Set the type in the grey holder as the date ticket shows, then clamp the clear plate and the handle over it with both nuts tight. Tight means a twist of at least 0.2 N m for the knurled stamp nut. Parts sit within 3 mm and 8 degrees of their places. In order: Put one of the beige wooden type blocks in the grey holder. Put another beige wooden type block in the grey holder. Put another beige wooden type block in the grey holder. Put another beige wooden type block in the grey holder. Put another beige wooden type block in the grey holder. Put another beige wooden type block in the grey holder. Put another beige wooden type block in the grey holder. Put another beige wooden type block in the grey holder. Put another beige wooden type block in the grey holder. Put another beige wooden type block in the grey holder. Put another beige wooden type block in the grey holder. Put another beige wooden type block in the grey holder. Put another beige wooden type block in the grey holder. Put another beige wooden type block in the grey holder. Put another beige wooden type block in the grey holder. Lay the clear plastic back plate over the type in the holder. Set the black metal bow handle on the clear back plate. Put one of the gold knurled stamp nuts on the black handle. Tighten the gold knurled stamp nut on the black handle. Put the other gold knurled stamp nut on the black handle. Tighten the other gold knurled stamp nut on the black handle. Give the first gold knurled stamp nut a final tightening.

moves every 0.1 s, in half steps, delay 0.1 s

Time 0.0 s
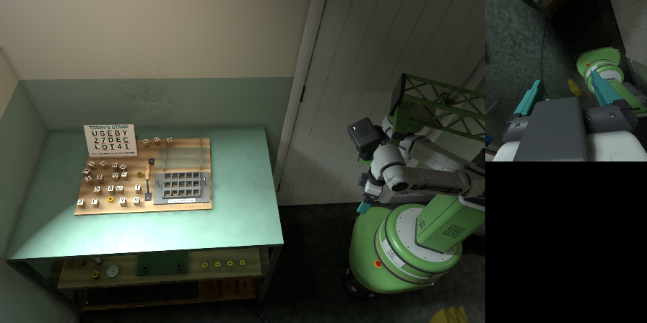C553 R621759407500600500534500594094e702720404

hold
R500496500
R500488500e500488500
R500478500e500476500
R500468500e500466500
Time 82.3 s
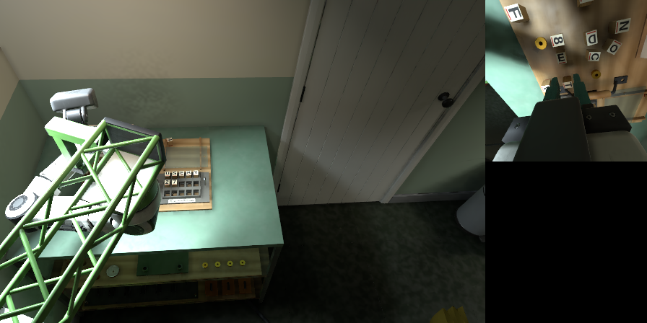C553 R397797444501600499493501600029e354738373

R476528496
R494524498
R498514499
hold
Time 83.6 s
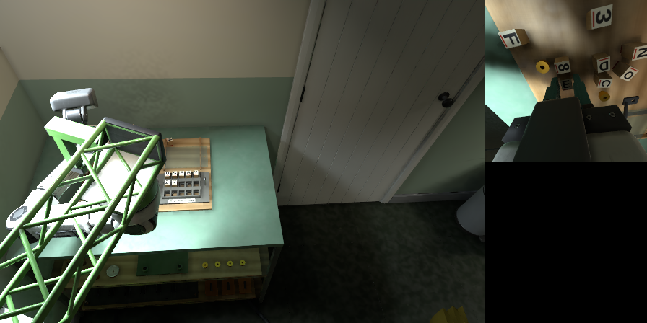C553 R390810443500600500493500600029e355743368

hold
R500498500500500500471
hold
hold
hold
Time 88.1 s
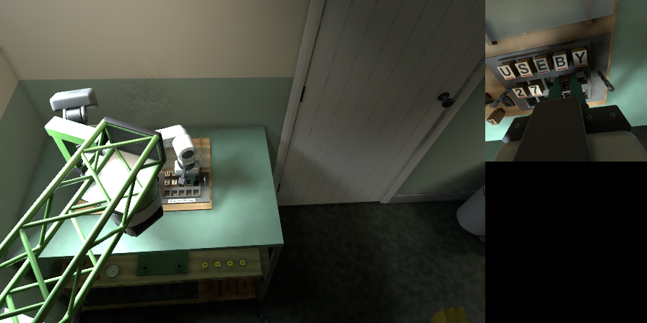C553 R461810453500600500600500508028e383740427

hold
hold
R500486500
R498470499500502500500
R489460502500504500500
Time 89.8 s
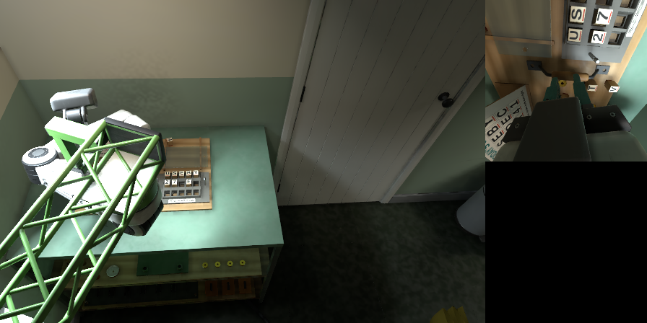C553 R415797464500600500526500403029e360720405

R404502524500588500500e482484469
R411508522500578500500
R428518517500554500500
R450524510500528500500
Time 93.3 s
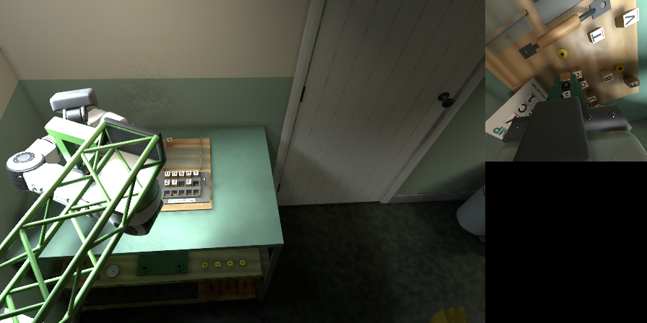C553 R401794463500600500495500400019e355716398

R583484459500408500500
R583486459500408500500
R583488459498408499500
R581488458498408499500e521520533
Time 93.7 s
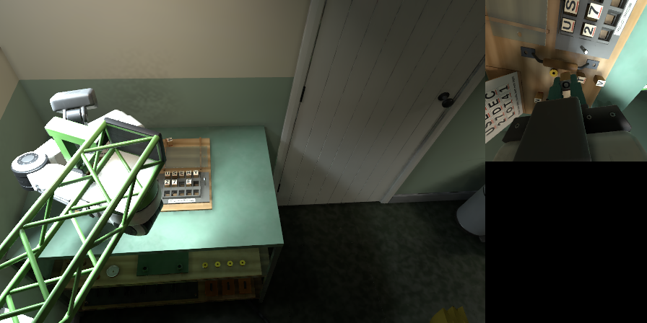C553 R419791455500600500559501419019e358722401

R583490459498408499500
R583496459500408500500
R584508458500408500500
R571522463500424500500
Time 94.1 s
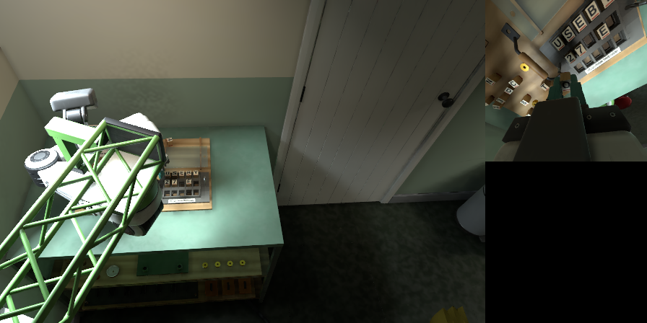C553 R437789446500600500596500474019e364729410

R551536474498448499500
R530540484498470499500
R514536493
R504524498
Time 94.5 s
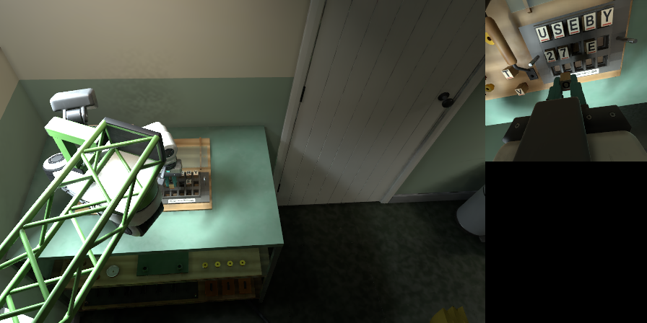C553 R446797441500600499600500508019e369738412

R500510500500500500500
hold
hold
hold
R498510499e500498500
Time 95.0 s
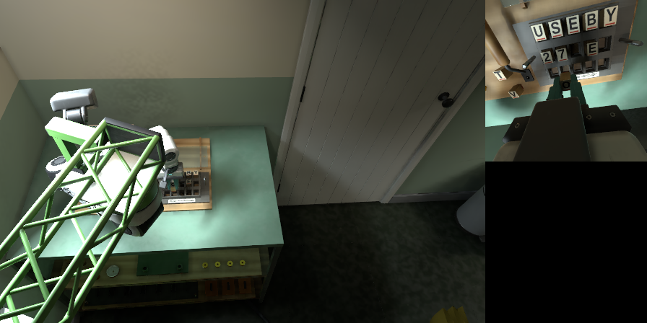C553 R447799441500600500600500508019e369739412

R498522499
R498530499502500501500
R498534499
R498530499
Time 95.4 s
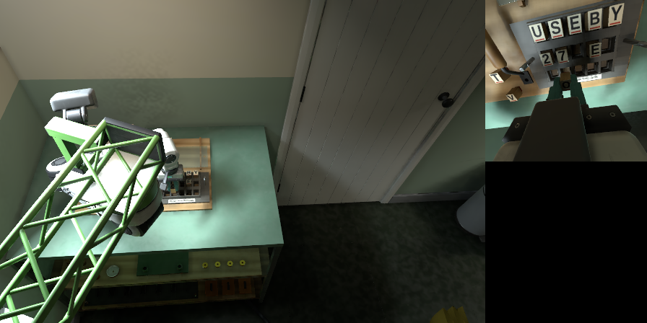C553 R446804441500600500600500508019e369741411

R500522500
R500518500
R500516500500500500510
R498512499
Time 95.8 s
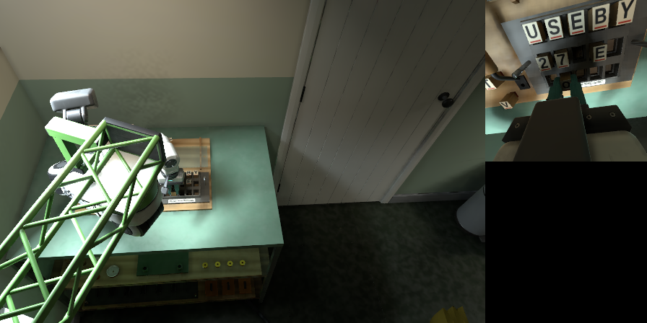C553 R446809441500600500600500508019e370743410

hold
hold
R500498500
hold
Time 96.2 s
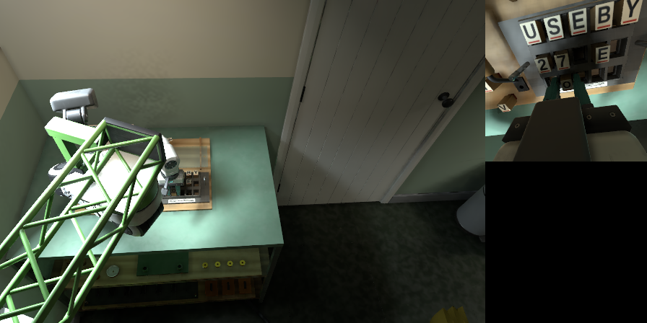C553 R446810441500600500600500508029e370744410

hold
hold
R500486500
R500470500500502500500
R494452501500508500500
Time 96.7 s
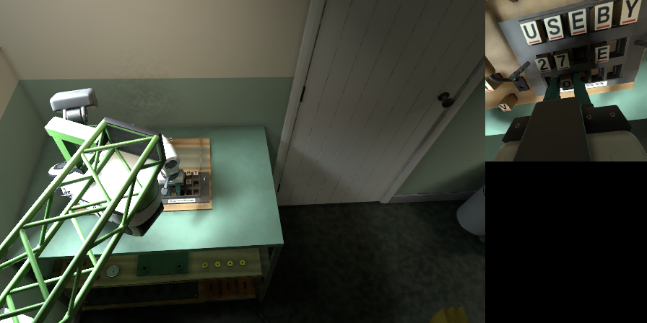C553 R446808441500600500600500508029e370742411

R487440505500518500504
R466440511500538500500e473438497
R446450519500558500500
R426468527498574499500
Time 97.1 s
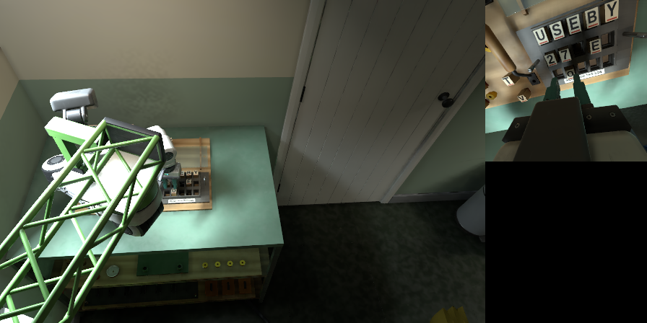C553 R441796443500600500599501487029e364730409

R414484531498584499500e460436456
R408496532500588500500e463434455
R406502533500590500500e472446459
R406508533500590500500e476466457
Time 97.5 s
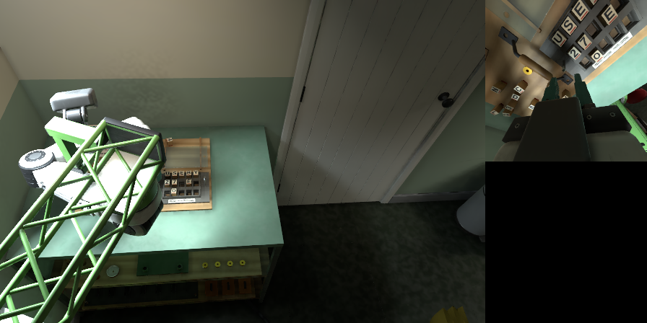C553 R423794449500600500573500432033e357718400

R407510534500590500500e481476463
R407512534500588500500
R408516532500586500500
R422524527502568501500
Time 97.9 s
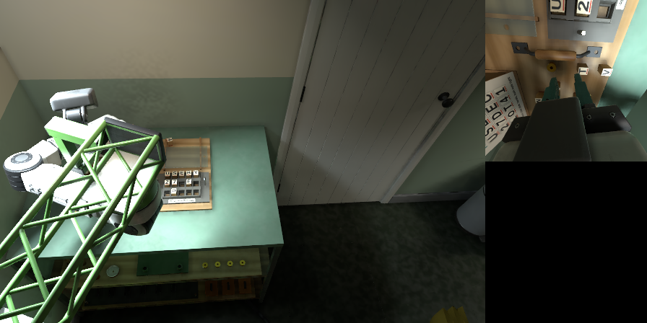C553 R402796457500600499517499401033e354715393

R442530519502544501500
R468530512500522500500
R487528505
R497518501
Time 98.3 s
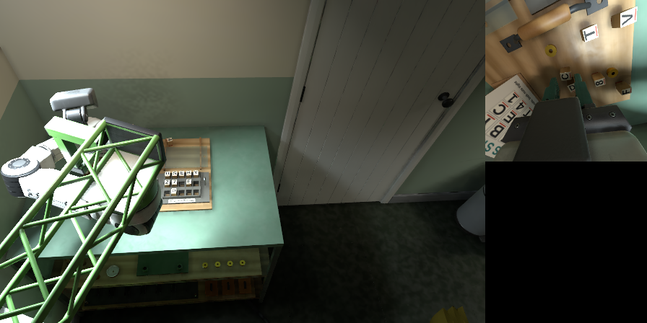C553 R392802460500600499488499401033e354718392

R500508500502500501500
hold
hold
hold
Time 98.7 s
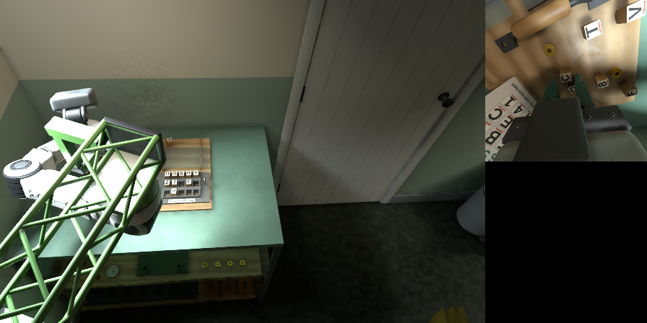C553 R392804460500600500488500401033e354719392

R501512498500502500500e501500503
R503526499500504500500
R503530499
R501528498
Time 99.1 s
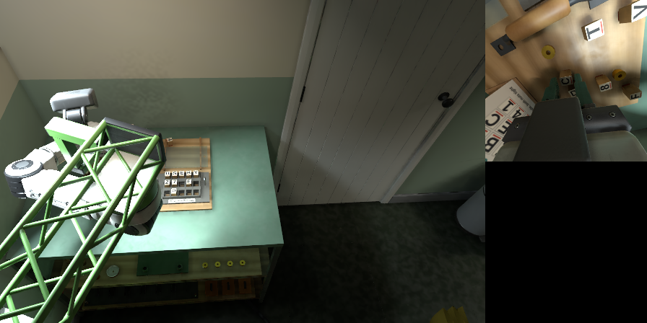C553 R392808460500600500487500401033e354721393

R500516500
hold
R500500500
R500500500500500500467
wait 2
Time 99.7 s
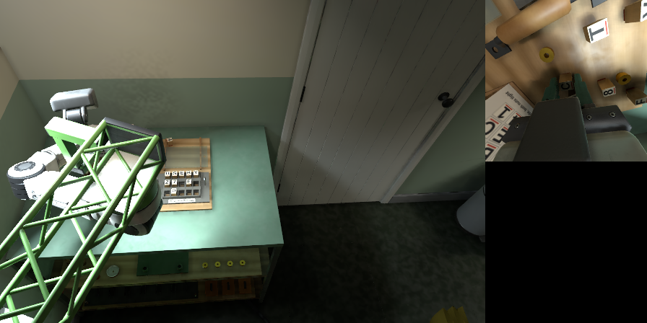C553 R392811460500600500486500401033e354722393

hold
hold
hold
hold
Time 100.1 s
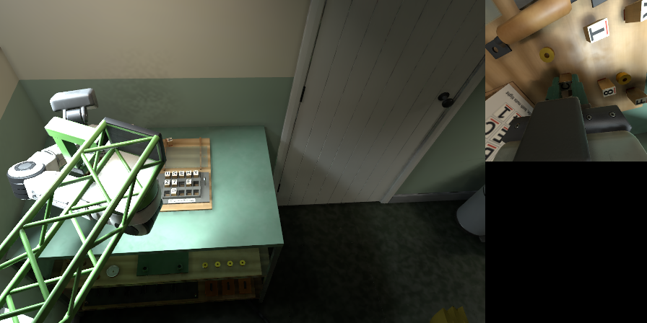C553 R392811460500600500486500401023e354722393

hold
R501484498
R501468498
R503446499
R510432500e494456498
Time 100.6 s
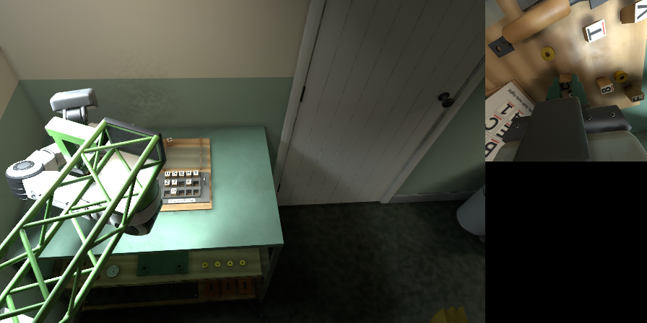C553 R392807460500600500487500401023e354720393

R528428497500496500500e498458506
R549436495500494500500e504484512
R577454494498492499500e509510523
R600474491498492499500e518534538
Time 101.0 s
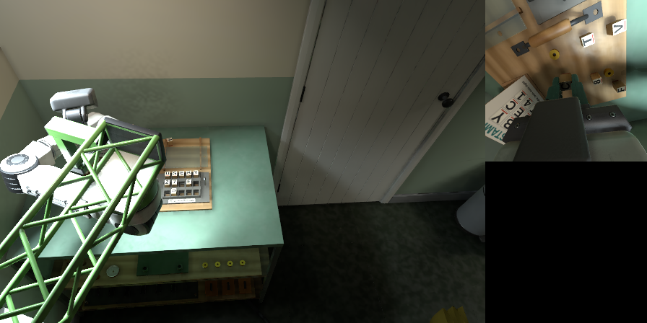C553 R400792460500600500490500401023e354714395

R615492491500490500500e527548552
R620502490500490500500e537540566
R622508491500490500500e545528576
R622510491500490500500e553522582
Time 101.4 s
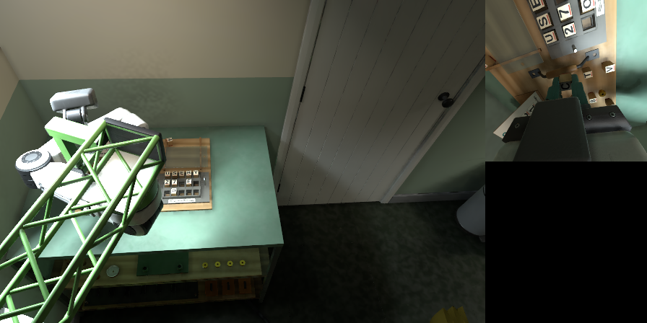C553 R424790458500600500497500400023e362722409

R622510488500490500500e562524583
R622508488500490500500e572526583
R616510489500490500500e574526576
R608514491501490498500e573522566
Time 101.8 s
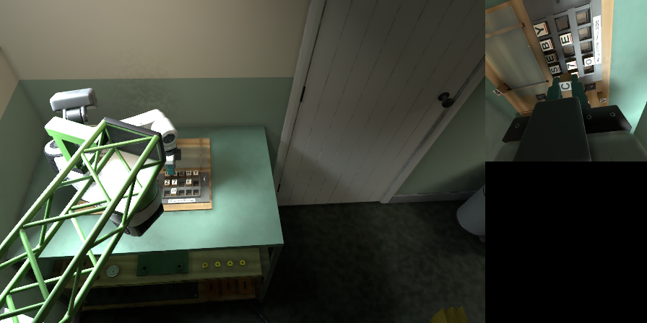C553 R447792456500600500503500400023e372726422

R587518493e565522551
R564518495
R534520496
R513520499500498500500
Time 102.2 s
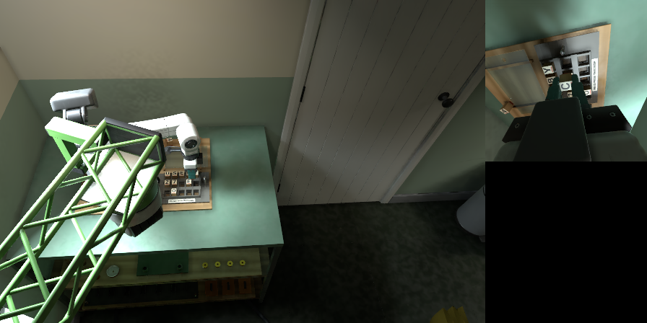C553 R467797454500600500508500400023e387732434

R503514499
hold
hold
hold
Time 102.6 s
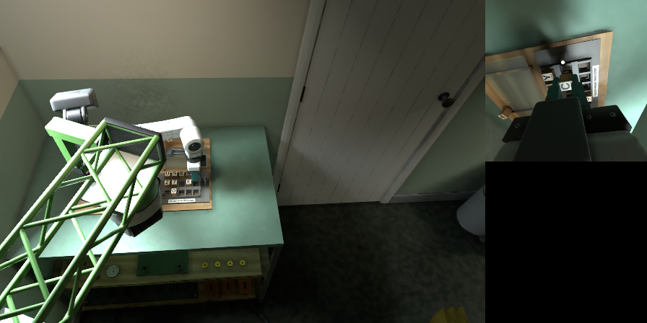C553 R468799454500600500509500400023e388733434

hold
R501510498
R501522498500502500500
R500532500
R500534500
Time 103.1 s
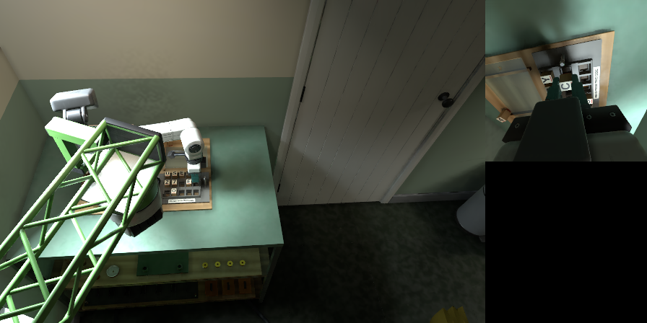C553 R468803454500600500508500400023e388735434

R500530500
R500524500
R500518500
R500516500500502500510
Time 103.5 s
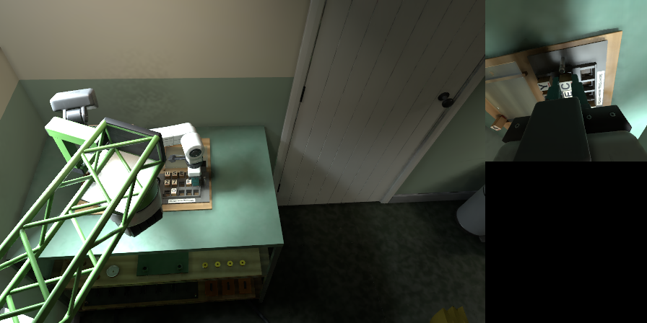C553 R468809454500600500508500400023e389738433

R500510500
R500504500500500500500
hold
hold
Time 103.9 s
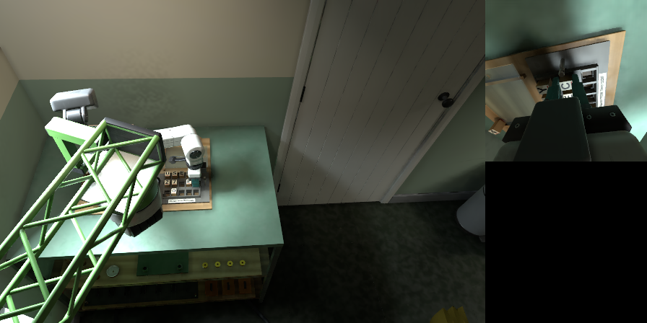C553 R468810454500600500507500400033e389739433

hold
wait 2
R501486498
R498470499
R493452500500502500500
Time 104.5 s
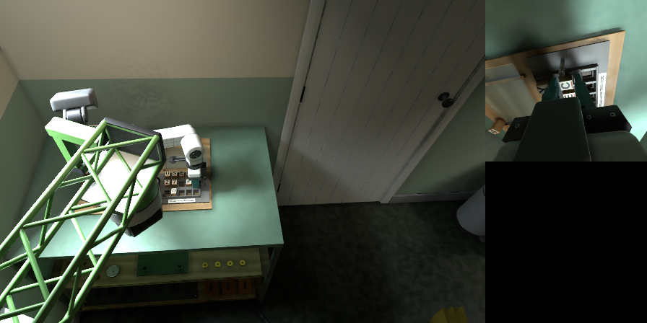C553 R468808454500600500507500400033e389738433

R487440501500508500500e483460503
R467440502500518500500e468452493
R446448502500528500500
R418464503500542500500
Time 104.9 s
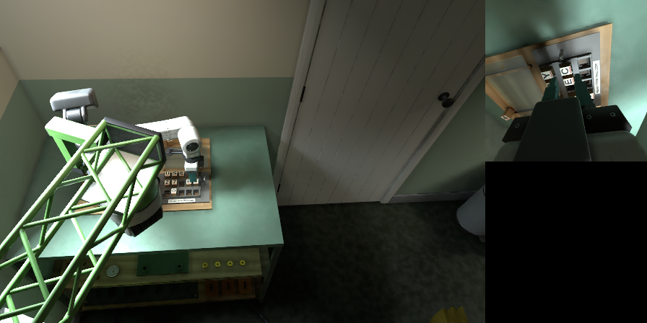C553 R464798454500600500501500400033e385731433

R400480505500554500500
R387494506498558499500
R385502507498560499500
R382506507500562500500
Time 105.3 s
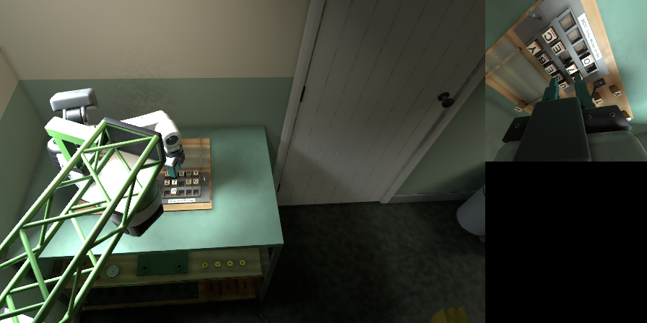C553 R441793455501600500460500408033e366722416

R383506505502562501500
R385506507500562500500
R385506507499562502500
R383506505500562500500
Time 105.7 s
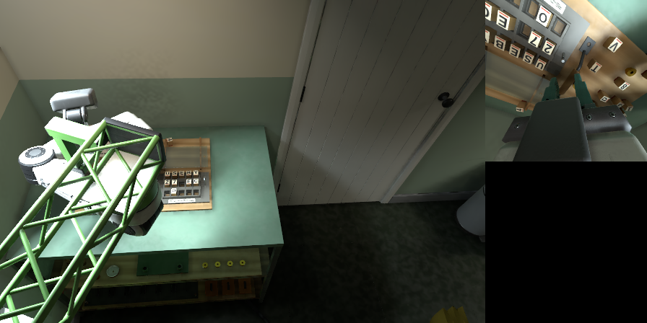C553 R419794456501600500427500431033e358719403

R386508505500562500500
R390512505502556501500
R403516504502546501500
R423524503500530500500e492500473
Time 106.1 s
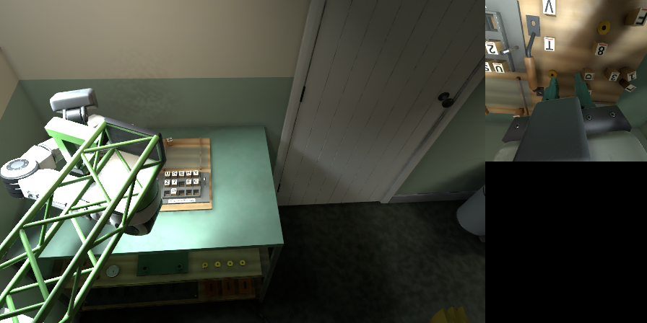C553 R392797458500600500404500472033e352717388

R447528503500516500500e497508486
R474528502e501514496
R493526500
R500516500
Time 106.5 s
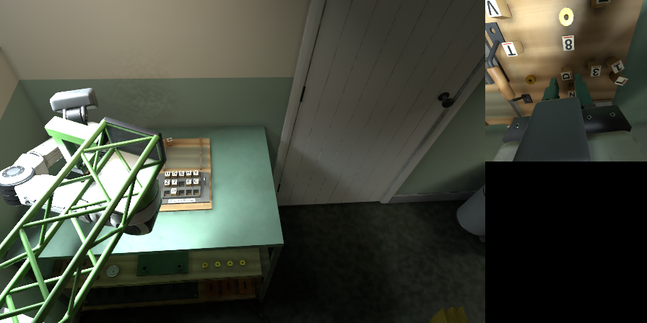C553 R383803458501600500401501483033e352719386

R500504500
hold
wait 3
R500512500500502500500
R500526500
